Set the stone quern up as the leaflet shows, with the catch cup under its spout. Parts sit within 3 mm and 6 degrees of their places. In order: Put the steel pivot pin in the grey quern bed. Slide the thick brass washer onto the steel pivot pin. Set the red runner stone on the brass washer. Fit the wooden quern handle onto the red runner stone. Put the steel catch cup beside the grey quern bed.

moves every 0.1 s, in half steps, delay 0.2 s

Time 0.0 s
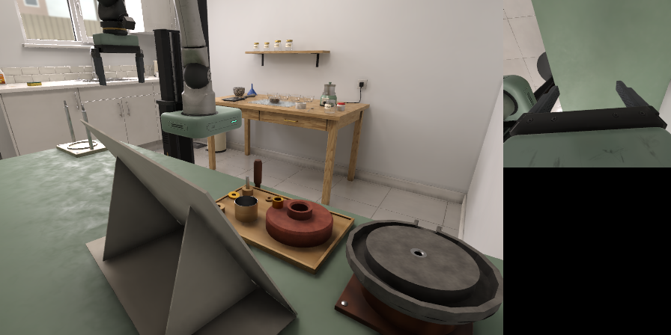C521 R406519468500600500439500420110e437426546

hold
B504500500
B513500500
B526500500
B539500500
B549500500
B556500500
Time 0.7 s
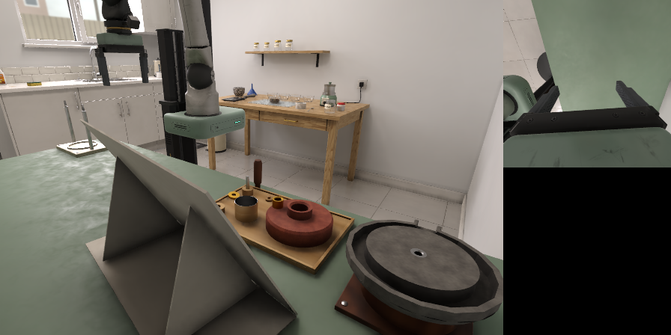C521 R412519464500600500439500420110e441426542

B561500500
B562500500
B560500500
B556500500
B550500500
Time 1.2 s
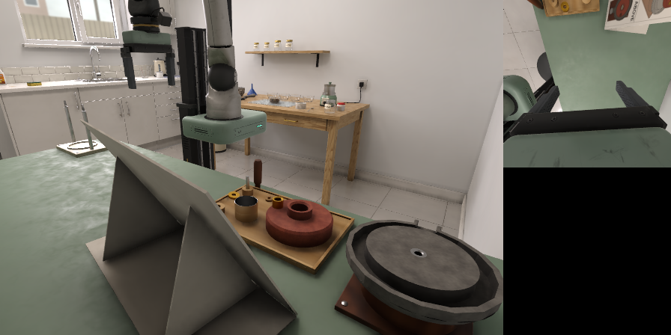C521 R440519442500600500440500420110e471426520

B540500500
B528500500
B515500500
hold
hold
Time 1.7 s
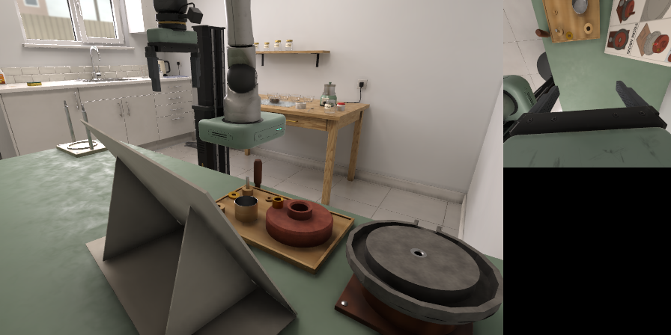C521 R456519430500600500440500420110e487426508

hold
hold
hold
hold
R506508500499496497496
R515518499498490495484
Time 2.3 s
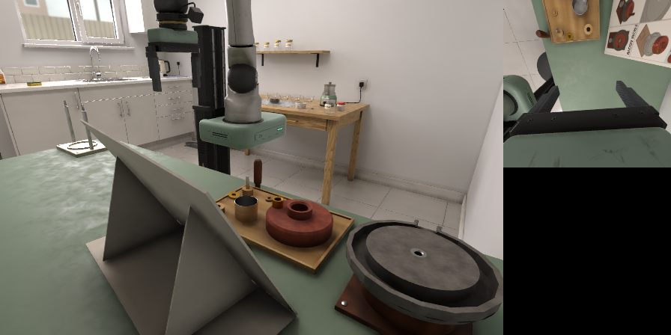C521 R455519431500600500439500420110e486426508

R530532500496480492500
R543546499494470487484
R556560499492464482500
R562568499490460479484
R566570501492456480500
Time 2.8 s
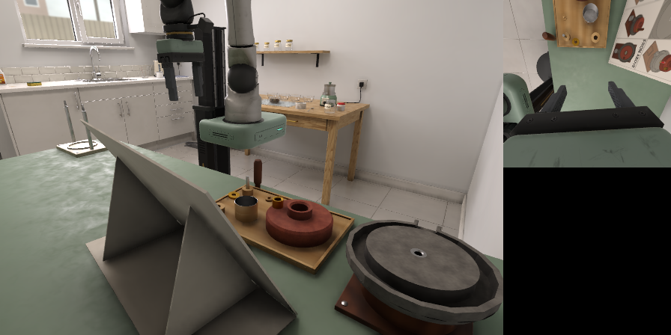C521 R462526430507600498452501412078e486426507

R565570502495456479486
R565570502496458477500
R565568502497458478494
R564568504499456478500
R564570506501456479500
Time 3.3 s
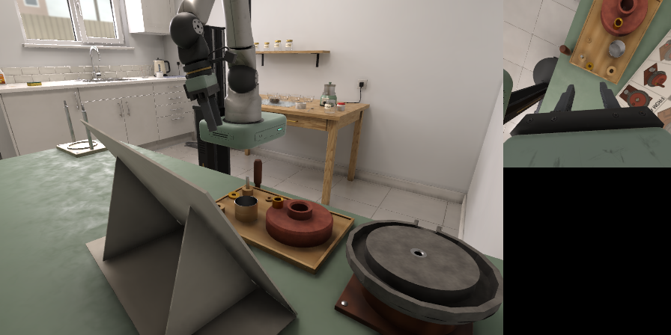C521 R481547431529596499494501400042e482431493

R560568505503460480500
R556564505503464480500
R543556505504472484500
R526546503502480490497
R515532501499490496497
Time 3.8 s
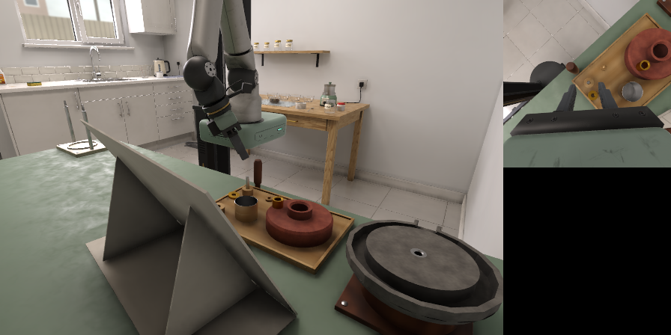C521 R497566432544588516532501405042e477442475

R504518499
R500506500500500500500
hold
hold
hold
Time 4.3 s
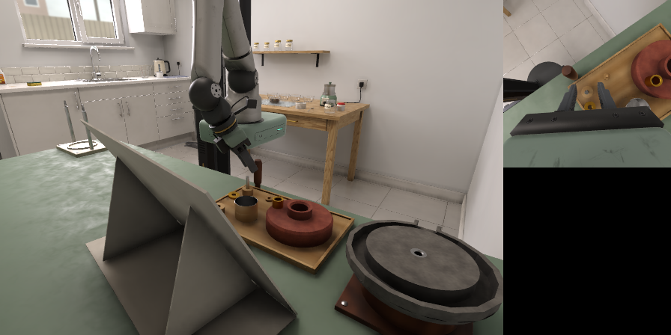C521 R500572432546587519539500408039e476446471

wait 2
R501508503
R504516506
R504526506
R504534506
R503538503
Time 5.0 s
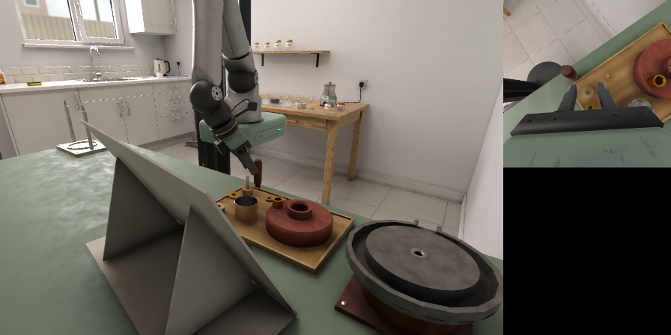C521 R501575433546587519539500408039e475447469

R502536501
R501530498
R500526500
R500518500
R500510500
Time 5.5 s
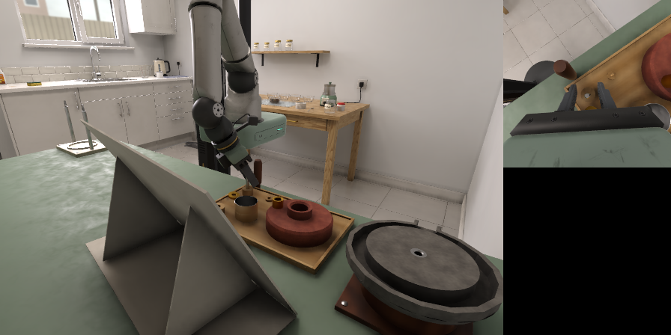C521 R501584434546587519539500408039e473453464

hold
hold
R500500500500500500461
hold
hold
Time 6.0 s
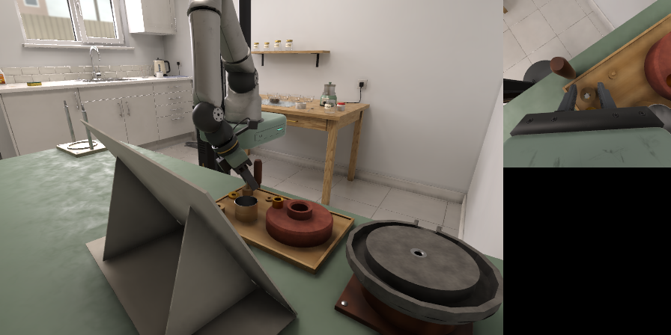C521 R501585434546587519539500408024e472454463

hold
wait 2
R500492500
R501484498
R507470492500502500500
R514458480500506500500
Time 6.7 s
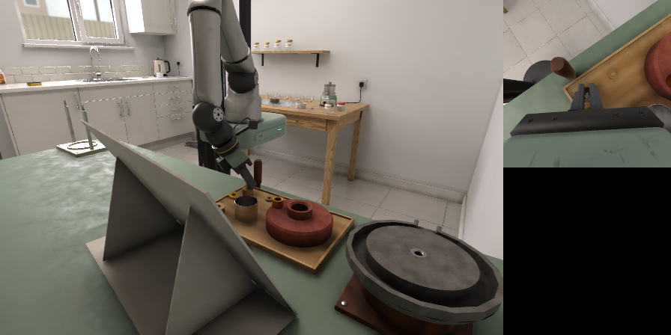C521 R501584433546587519538500408009e473453464

R531450456498514499500
R541452440500522500500
R551456425500528500500
R559458413501532498500
R563464408501532498500
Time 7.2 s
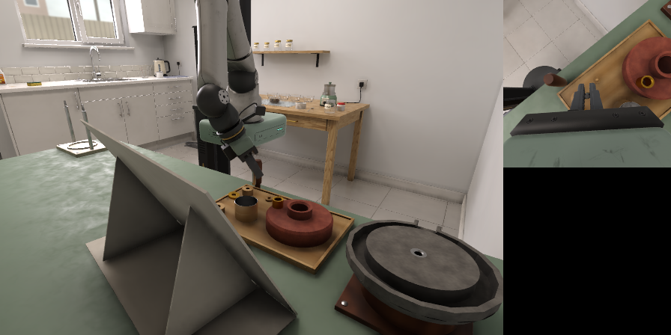C521 R508573423548587513526500403009e479448468

R563470408498532499500
R564476406498534499500
R565480404498536499500
R565484404500536500500
R565486404500536500500
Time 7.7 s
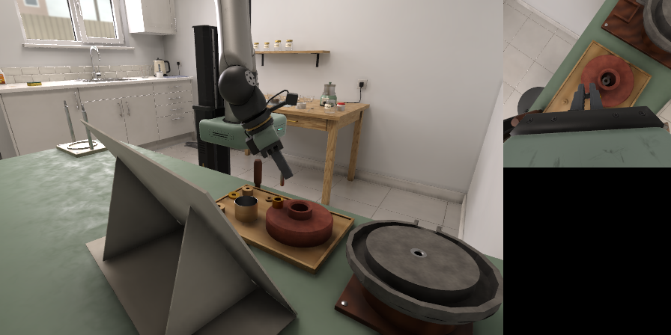C521 R526564398550587498495501400009e489451463

R563486404497536501500
R563486404497536501500
R563486404498534499500
R563488404498534499500
R561492403500536500500
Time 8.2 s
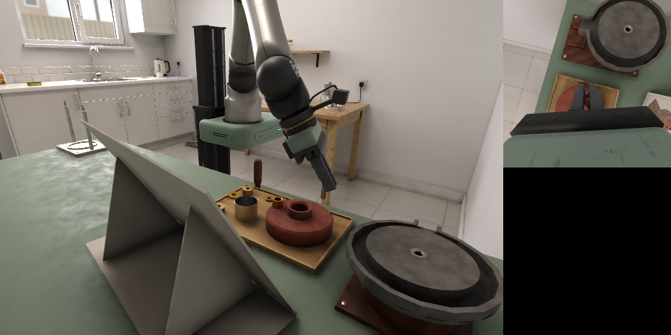C521 R543560371546587482463501407009e504460456

R560494405499536502500
R558498406497534501500
R555502414498532499500
R542508432498524499500
R528512453497518501500
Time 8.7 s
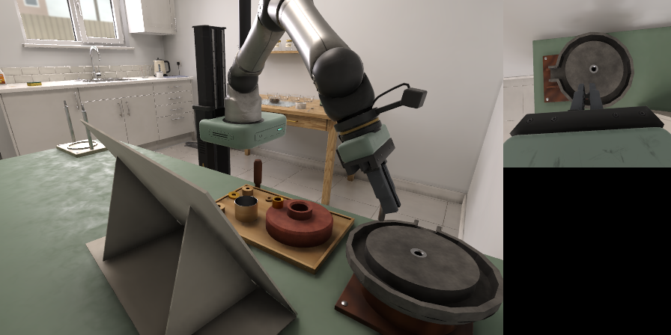C521 R560558346538587468435501424009e521481447

R514512473
R506514489
R499510497
R498506499500502500500
hold
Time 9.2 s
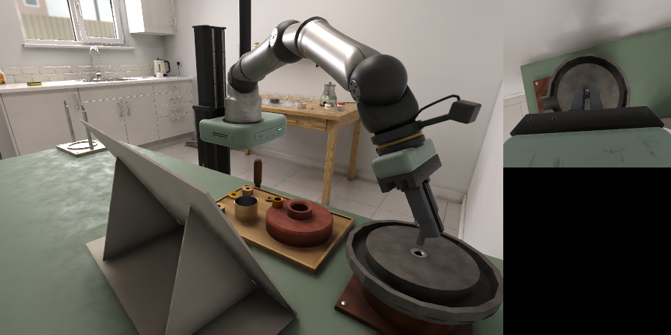C521 R566561337534587464427500432009e524492444

R500502500500500500500
R500500500
hold
hold
R502504501
R502508501
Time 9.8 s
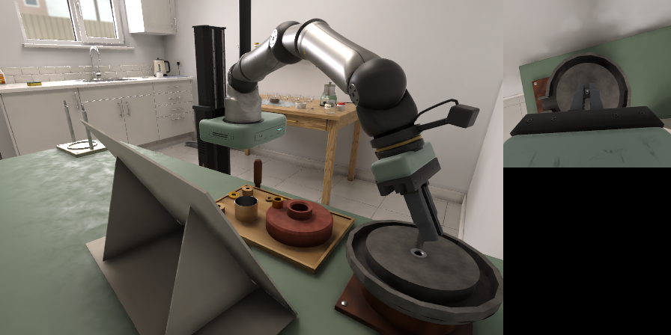C521 R566562337534587463427500432009e524492444

R501512503
R501512503
R502514501
R500516500
R500518500
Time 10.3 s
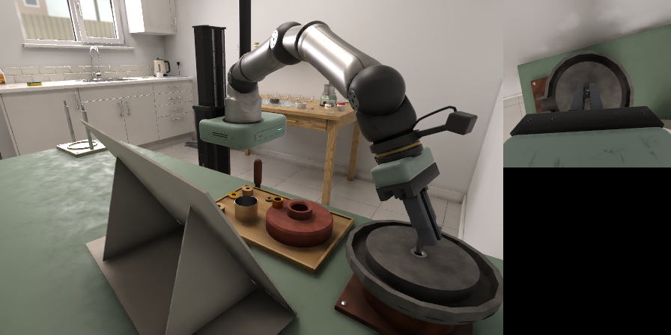C521 R566565337534587463427500432009e525493444

R500522500
R500518500
R499510502
hold
hold
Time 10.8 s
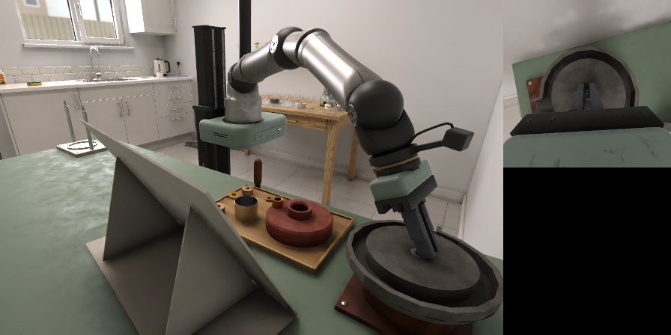C521 R566569337534587463427500432009e525495443

R500500500502500501523
hold
R500500500500500500500
hold
hold
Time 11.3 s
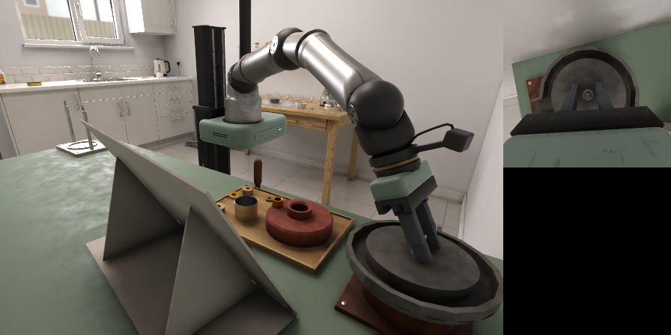C521 R566569337534587464427500432032e525496443

R500492500
R499482502
R497466503
R494454506500498500500
R481454523500494500500e496442518
R466462541500490500503e488418528
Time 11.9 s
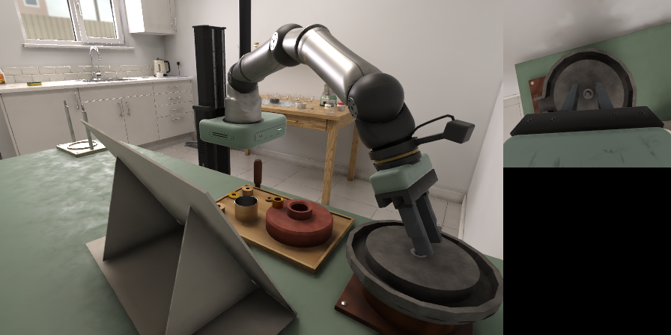C521 R566564337534587463427500432032e524491445

R448480560500484500500
R434500576502480501500
R428512587502478501500
R429518589500476500503
R425520588502476501500
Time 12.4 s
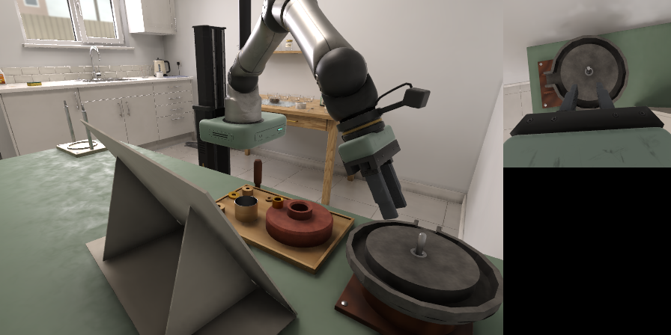C521 R553558353538587468437500423035e514467453

R423520589502478501500
R425520590503478499500
R425522590503476499500e438468524
R424522587502476501500
R425522588502476501503
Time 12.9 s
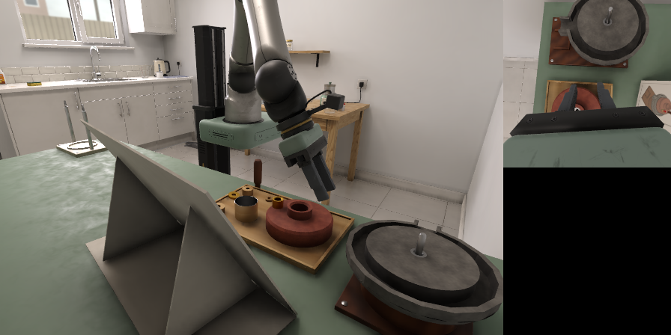C521 R532563377545587477455500411038e495454460

R424520587500478500500
R424520587500478500500
R423520589502476501500
R424522587502476501500
R425522588502478501500
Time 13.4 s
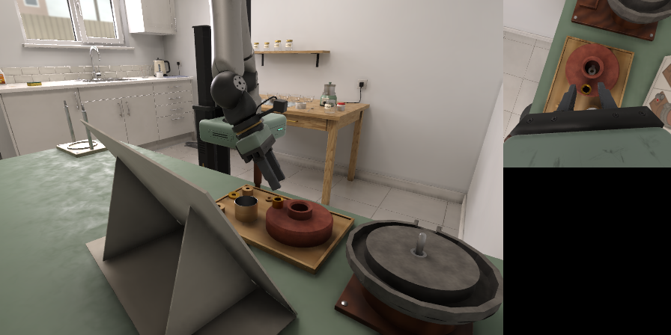C521 R512569402548587487475499403041e479448468

R427522584502478501500
R438522571501482498500
R455522554501486498500
R473518533502492501500
R486514514501496503500
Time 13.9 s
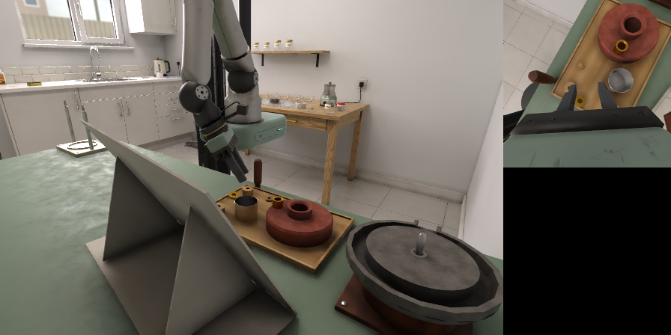C521 R493575424550587497494500400041e467447473

hold
hold
hold
hold
R500500500
